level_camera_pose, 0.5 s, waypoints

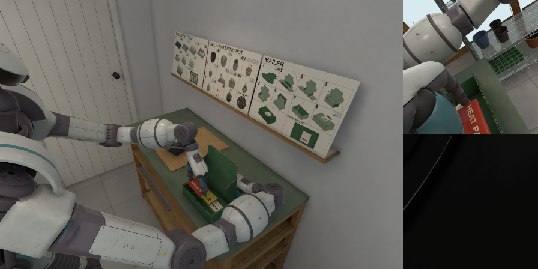R 100 820 757, -51 80 32, -50 -58 64, 24, tips 21 28 153, 22 89 154, 9 55 93. L -26 752 726, -1 100 0, -59 -1 81, 61, tips 21 -2 153, 21 -112 154, 9 -55 79. Base. Camera 866, 0 55 84, 100 1 0
R525705439449580532450442564024t500500500i500500500m500500500 L493688432499600500441499581061t500500500i500500500m500500500 B500500500

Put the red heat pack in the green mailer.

R525705439449580532450442564023t501500500m500500499 L505697433500600500441500580046t500490501i501511501
